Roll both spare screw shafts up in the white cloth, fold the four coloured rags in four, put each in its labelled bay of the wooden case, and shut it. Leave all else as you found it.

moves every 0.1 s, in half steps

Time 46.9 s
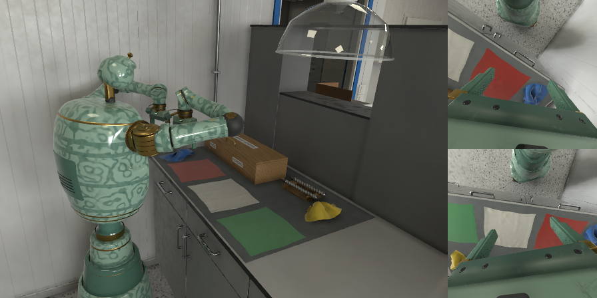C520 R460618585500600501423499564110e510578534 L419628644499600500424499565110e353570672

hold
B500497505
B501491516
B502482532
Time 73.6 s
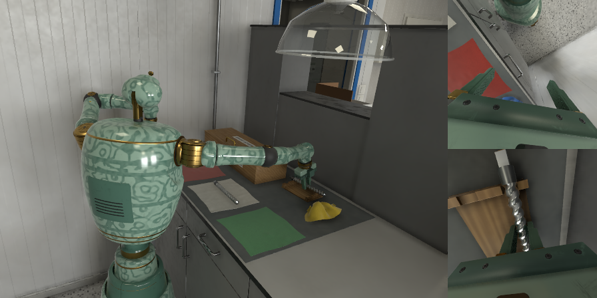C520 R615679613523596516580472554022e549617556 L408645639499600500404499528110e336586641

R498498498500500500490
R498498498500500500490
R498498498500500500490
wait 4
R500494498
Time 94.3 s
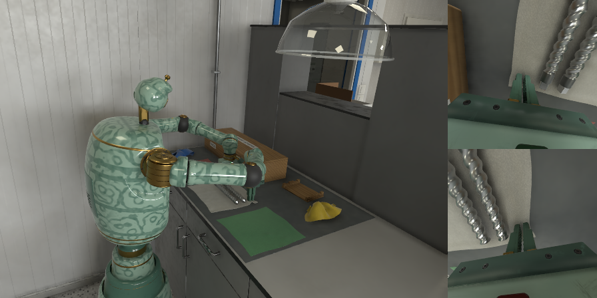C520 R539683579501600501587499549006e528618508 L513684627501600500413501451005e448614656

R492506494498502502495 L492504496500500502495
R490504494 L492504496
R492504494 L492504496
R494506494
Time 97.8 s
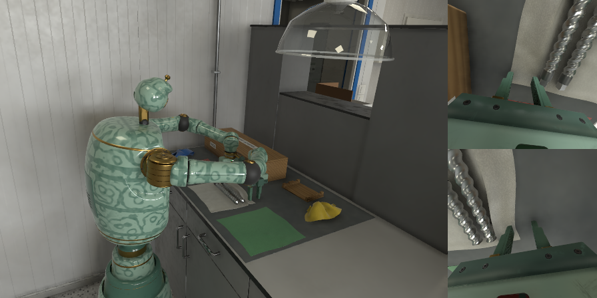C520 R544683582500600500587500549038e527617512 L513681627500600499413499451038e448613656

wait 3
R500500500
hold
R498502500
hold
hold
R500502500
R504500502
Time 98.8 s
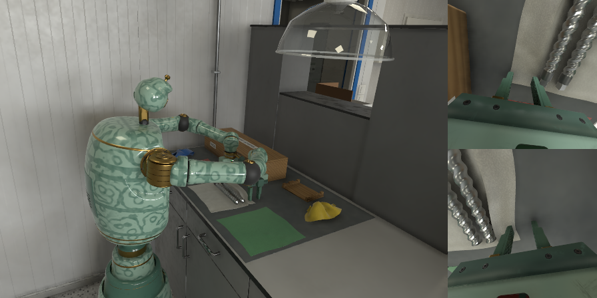C520 R544683582500600500587500549038e527618512 L513681627500600499413499451038e448613656

R508500504
R510502506
R510502506
R512500506
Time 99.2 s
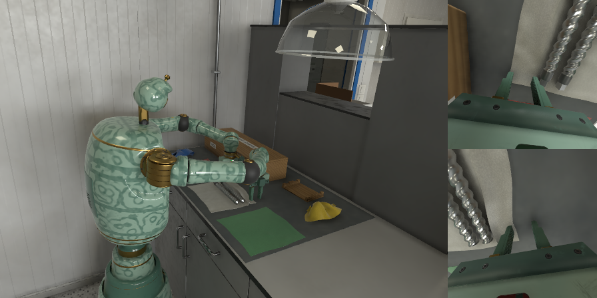C520 R546683583500600500587501549038e526618514 L513681627500600499413499451038e448613656

R512500506
R512502506
R510500504
R510500504
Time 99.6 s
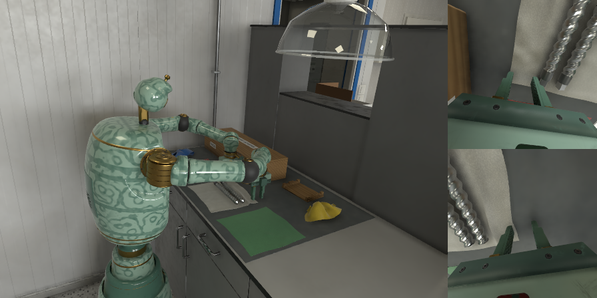C520 R548683584500600500587501549038e526617516 L513681627500600499413499451038e448613656

R512502506
hold
hold
hold
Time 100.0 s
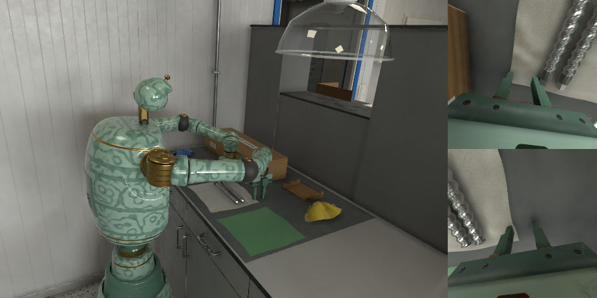C520 R549683584500600500587501549038e525618517 L513681627500600499413499451038e448613656

R500490500
R500482498502502498500
R494484494
R484492490
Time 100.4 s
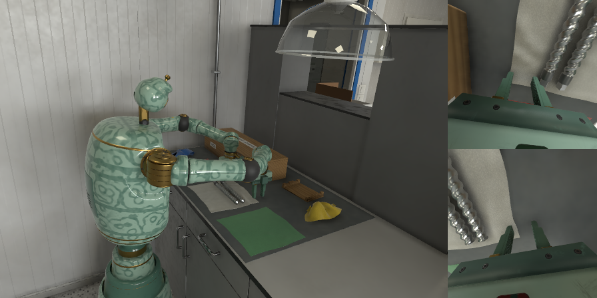C520 R549680584500600500588499548038e526616515 L513681627500600499413499451038e448613656

R474498484
R466500482
R468500482
R474498484
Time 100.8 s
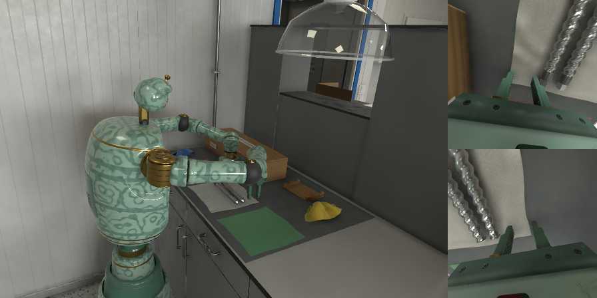C520 R542680580501600501588499548038e527616510 L513681627500600499413499451038e448613656

R486498490
hold
hold
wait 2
R498502500 L498500500
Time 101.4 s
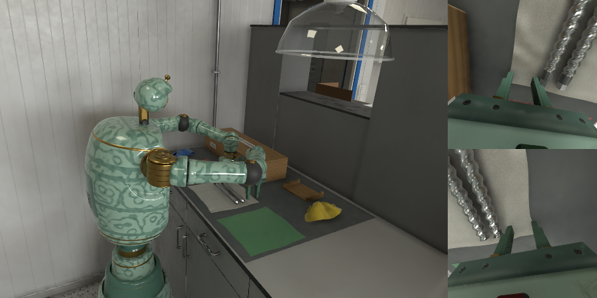C520 R541680580501600500588499548038e528616509 L513681627500600499413499451038e448613656

R496506500 L500504500502500500500
R496506500 L500506502
R496506498498498500500 L500504500
R496506498 L498504500
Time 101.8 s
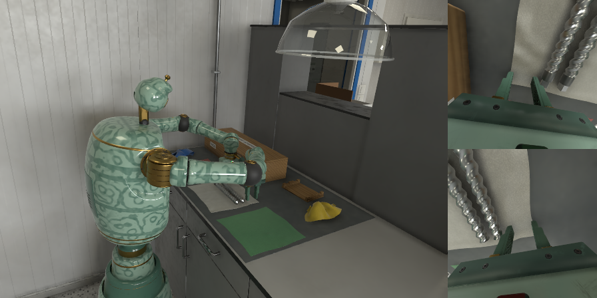C520 R541682580500600500587500549038e528617509 L513682628500600500413500451038e448613656

R496504498 L498504500
R496502500 L500502500
R498500500 L500500500
hold
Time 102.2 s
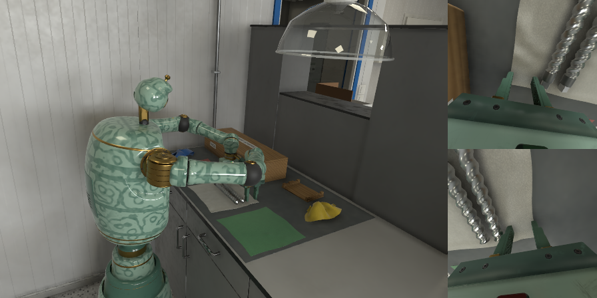C520 R540682580500600499587500549038e527617509 L514683628500600500413500451038e448614656

hold
R500500500 L498500500
R500502500 L498504500
R498506498 L500506500
R498506498 L500506498
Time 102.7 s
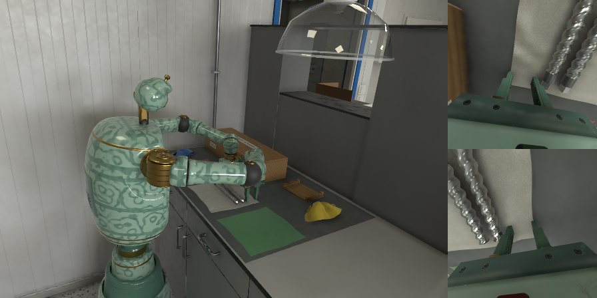C520 R540683580501600500587500549038e527617509 L513683628500600500413500451038e448614656

R498508498 L500508498
hold
hold
L500506500
hold
R498506500
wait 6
R500506498500500500494 L500506498500500500494
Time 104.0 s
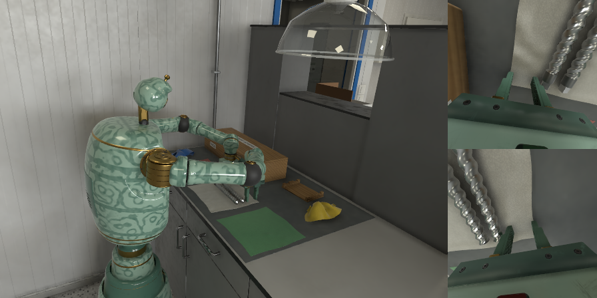C520 R540683580501600500587499549038e527617509 L513684628500600500413500451038e448614655

hold
hold
R500508500 L500506500
R498508500500500502495 L500506500500500500495
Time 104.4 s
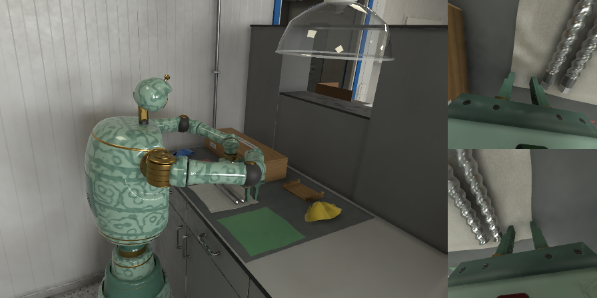C520 R540683580501600500587499549033e527617509 L513684628500600500413500451032e448614655

hold
R498506498 L500508500
hold
R500506498498500500495 L500506500500500500495
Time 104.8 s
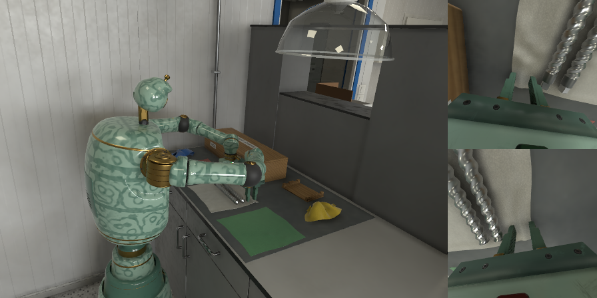C520 R540683580501600500587499549024e528617509 L513684628500600500413500451024e449614655

R500508500
hold
hold
R498506498500500502495 L500508500500500500494
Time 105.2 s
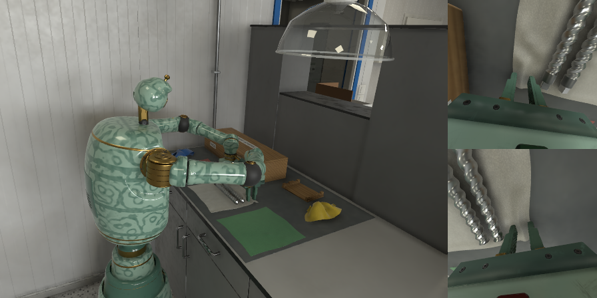C520 R540683580501600500587499549019e527617509 L513684628500600500413500451018e449614655

hold
hold
R500508500 L498506500
R500508500500500500494 L498506500500500500495
hold
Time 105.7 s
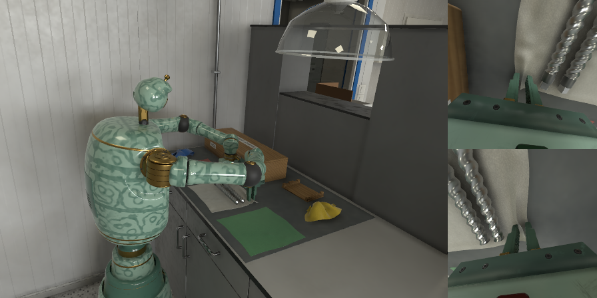C520 R540683580501600501587499549014e527617509 L513684627500600501413500451014e448614655

hold
R500506498
R500506498498498500495 L502508502498500502495
R500508500
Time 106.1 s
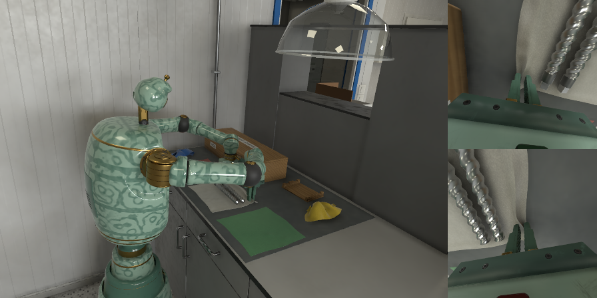C520 R540683579501600500587499549009e528617509 L513684627499600500413499451009e449614655

R502508500 L500506502500500500500
hold
R502508500500500500497 L502508502500500500497
R502506500
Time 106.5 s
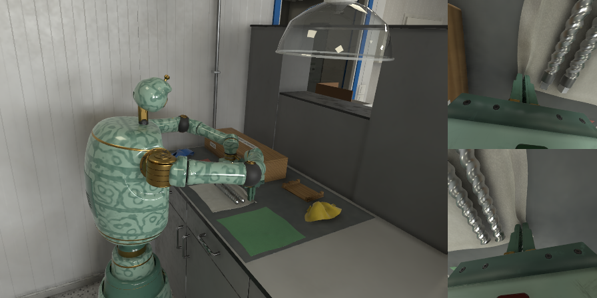C520 R540683579501600500587499549004e527617509 L513684627499600500413499451003e448614655

R502500500500500500503 L502500500500500500504
hold
hold
hold
hold
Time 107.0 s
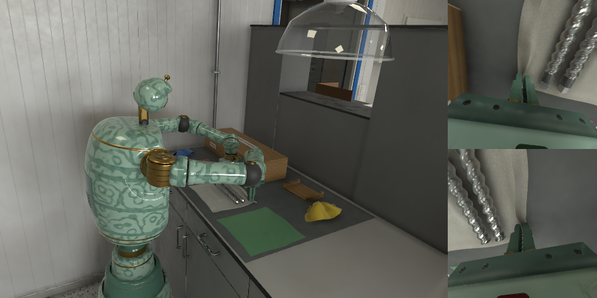C520 R540683579501600500587499549004e528617509 L513683627499600500413499451005e449614655

R502502502500500500495 L500502502500500500495
hold
hold
hold
R502496500 L500496500
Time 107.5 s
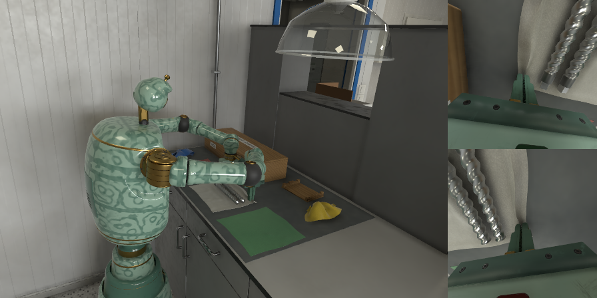C520 R540683580500600500587500549002e527617509 L513683627499600500413499451002e448614655

R502490500 L500490500
R500484498 L498484500
R496478496502502498500 L494478498502500498500
R494476494504502496500 L492476496504500494500
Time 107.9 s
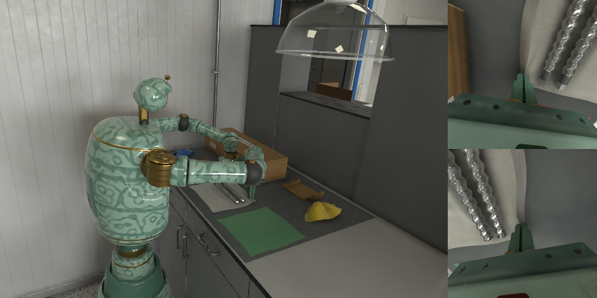C520 R539680579501600500587499549002e528615508 L513681627500600500413500451002e448612656

R492478494504500492500 L490478494504500492500
R488480492506500490500 L488480492506500490500
R486482490506500488500 L484482492508500488500
R484486490508500486500 L484486490508500486500
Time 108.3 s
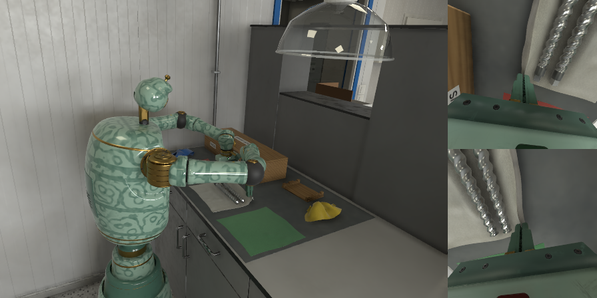C520 R537676578508600504587491549002e529613503 L510676626507600505413509451002e444610659

R484490490508500486500 L484490490508500486500
R482492490508500484500 L484492490508500484500
R482494490508500484500 L482494490508500484500
R482496490508500486500 L480496490510500486500
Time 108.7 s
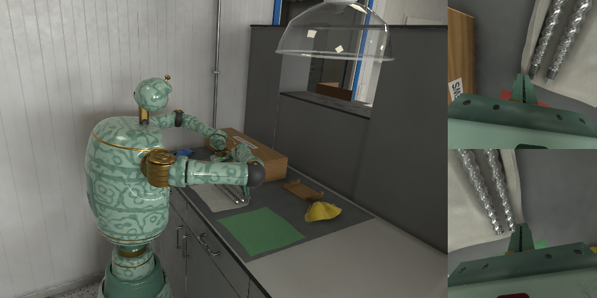C520 R534674576518598510585479548002e529613498 L507675624518598510415520452002e440609663

R482498488508500486500 L480498490510500486500
R482502490508500488500 L484500490508500488500
R486502492506500490500 L486502490504500490500
R488502494504500494500 L488502492504500494500
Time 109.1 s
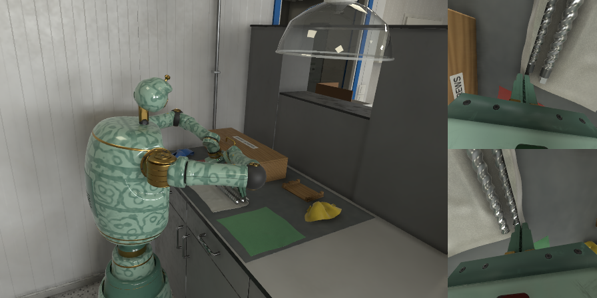C520 R530674574528595516583468546002e529613495 L503675622528595516417532454002e438609664

R492502494502500496500 L492502496502500496500
R496502496 L496500498502500498500
R498500498500500498500
R498498500
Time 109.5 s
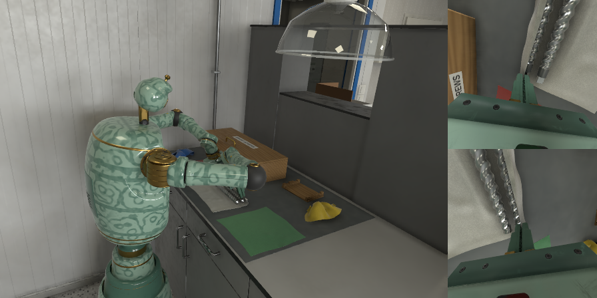C520 R529675573530594517582466546002e529613494 L502675621530594517418534454002e438609664

hold
hold
hold
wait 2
R496500498 L496500498500500498500
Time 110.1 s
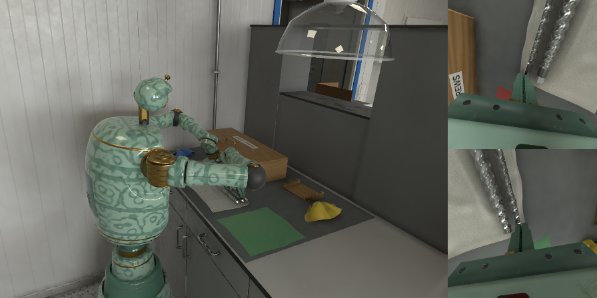C520 R529675573530594516582465546002e529613494 L502675621530594517418534454002e438609664

R494500496502500498500 L494500496
R492500494 L492500494502500498500
R490500494502500498500 L490500494502500496500
R488500492502500496500 L488502492502500496500
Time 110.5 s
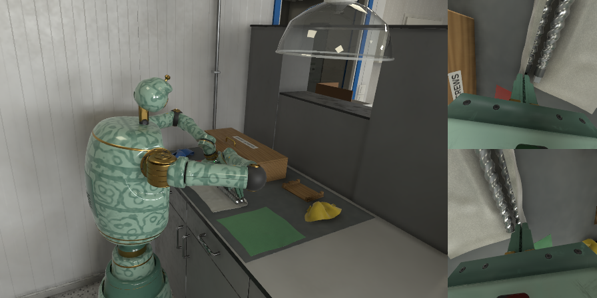C520 R527675572532593518581464545002e529613494 L500676620532593518419536455002e437609665

R488500492502500496500 L486502492502500496500
R486500492502500496500 L488500492502500496500
R486500492502500498500 L488500492502500496500
R486500492502500498500 L486500492502500496500
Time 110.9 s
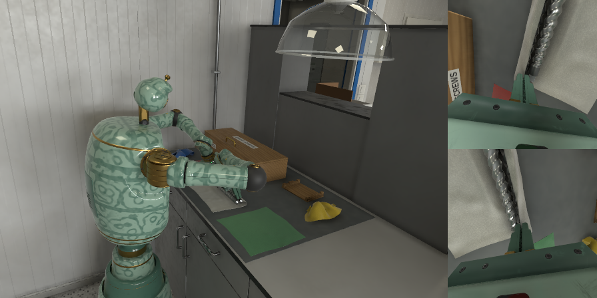C520 R524675571534592519581461545002e529614492 L498676619535592519420539455002e437609665

R486500492502500496500 L486500492
R486500492 L486500492502500498500
R488500492 L486500492502500498500
R488500492502500498500 L488500492
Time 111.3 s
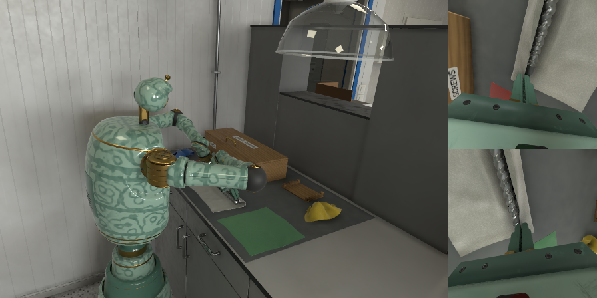C520 R522675569536591520580459544002e529614492 L495676617536591520420541456002e437609665

R488500494 L490500494500500498500
R492500496500500498500 L492500496
R494500496 L494498498502500498500
hold
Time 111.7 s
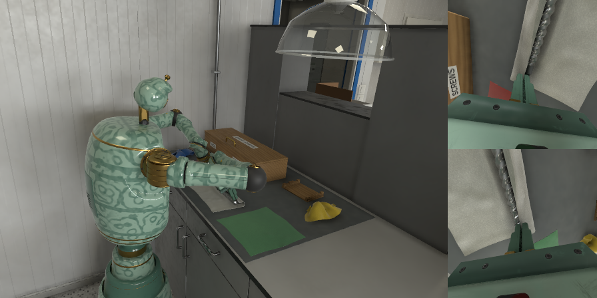C520 R520675568537591520579458544002e529614492 L493676616537591520421543456002e436609665

hold
hold
R500498500
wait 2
R498500498 L498500498
R496500498 L496502498
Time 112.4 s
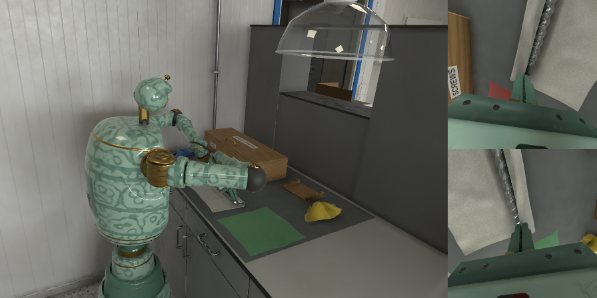C520 R520675568537591521579458544002e529614492 L493676616537591521421543456002e437609665

R494500498 L494502496
R494500496 L494502496
R494502496 L494502496
R494502496500500498500 L494500498
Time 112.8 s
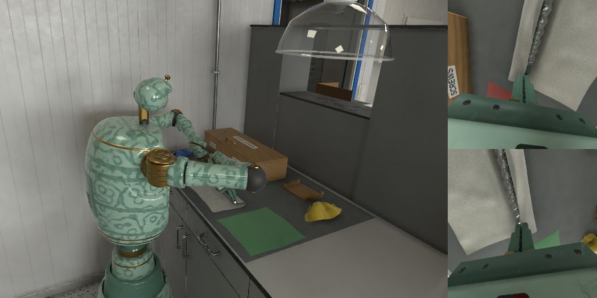C520 R519676568537591521579458544002e529614492 L493677616537591521421543456002e437609665

L494500498
R496498498
hold
hold
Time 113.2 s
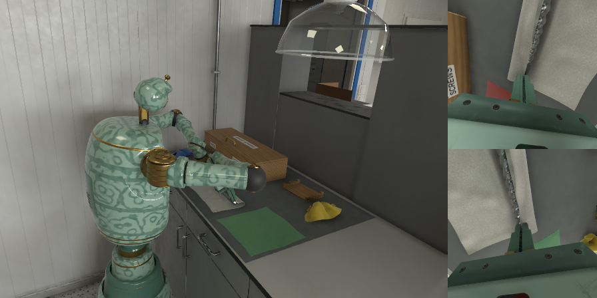C520 R519676567537590520579457544002e529614492 L492677615537591521421543456002e437609665

hold
R498500500500500500510 L498500498500500500510
R498500500500500500507 L498500498500500500507
hold
L500498500
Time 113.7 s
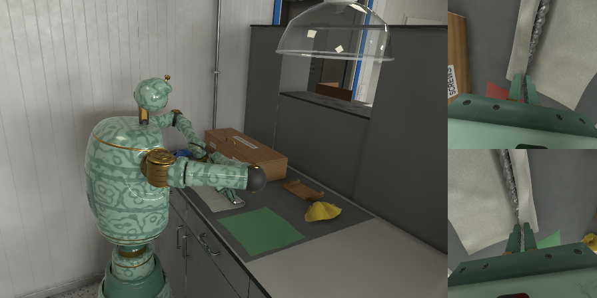C520 R518676567537591520579458544008e529614492 L492677615537591521421542456008e437609665

R500498500500500500508 L500498500500500500508
hold
hold
hold
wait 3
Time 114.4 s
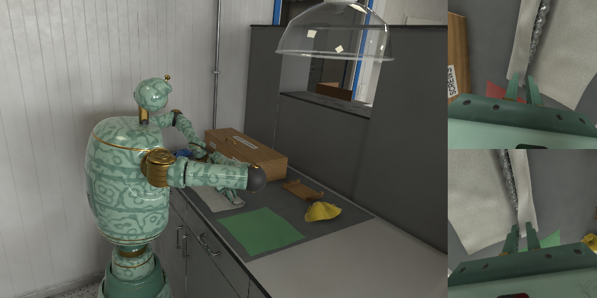C520 R519676568537591520579458544016e529614492 L492677615537591521421542456016e437609665

R500490498500500504500 L500490496498500504500
R498482498498500506500 L502480494496500508500
R500478498494500510500 L504476492494500512500
R500480500490500514497 L506478492492500514497
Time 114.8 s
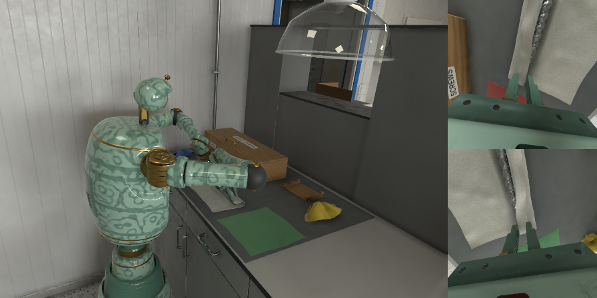C520 R519673567533593519581462545016e529612491 L492674614532593518419537455016e437607665

R504490502488500520500 L508488498488500518500
R508498504486500524500 L510498504486500524500
R516502508486500526500 L516502510484500526500
R522502514486500526497 L520502512484500526497
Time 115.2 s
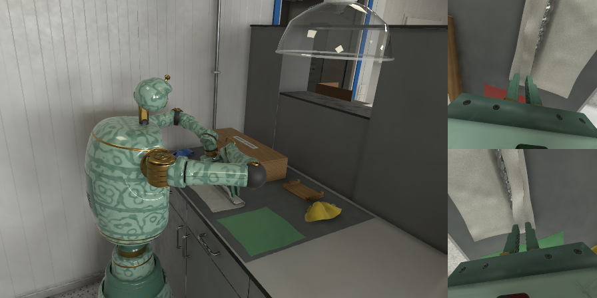C520 R521672569514599508586484548010e529611493 L495673615514599508414516452010e439607664

R524502516488500524500 L522502514486500522500
R522502514490500518500 L522502514490500518500
R518500510492500514500 L518502510492500512500
R514500506496500508500 L514502506494500508500
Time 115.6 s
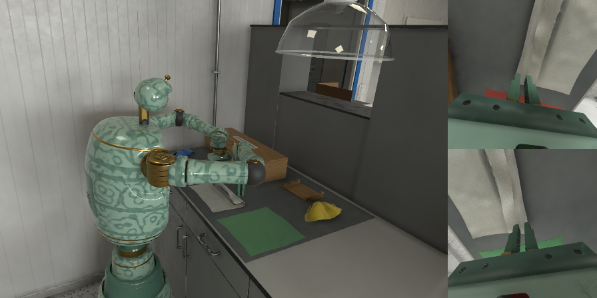C520 R526672571502600501587498548010e529611498 L500673618502600501413502451010e442608661

R506500504498500504500 L506500504498500504500
hold
hold
hold
hold
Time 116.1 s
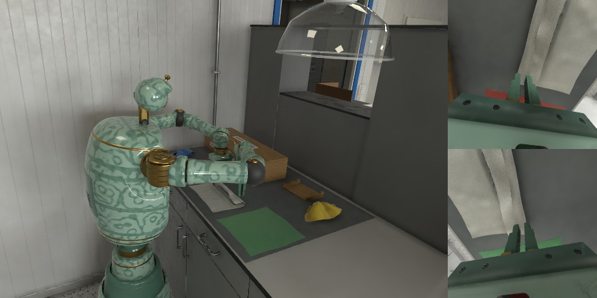C520 R526673572500600500587500548010e529611499 L501673618500600500413500451010e443608661

hold
L500500500
hold
L498500500
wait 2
R500502500 L500502500
R500506500 L500504500
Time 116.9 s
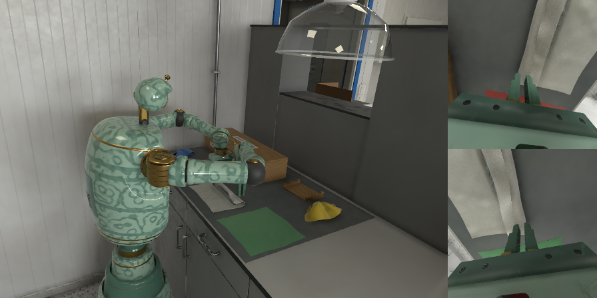C520 R527673572500600500587500548010e529611499 L501674618500600500413500451010e443608661

R500510500 L502508500
R500510500 L502510500
R502510500500498500500 L500510500
R502510502 L500510500
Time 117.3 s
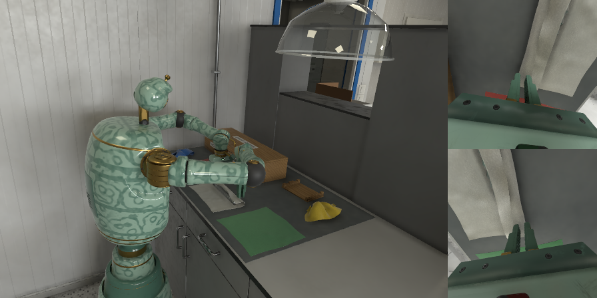C520 R527675572500600500587500549010e529613500 L501676618500600500413500451010e443609660

R500506502 L500508500
R500504500 L500504500
hold
L500500498
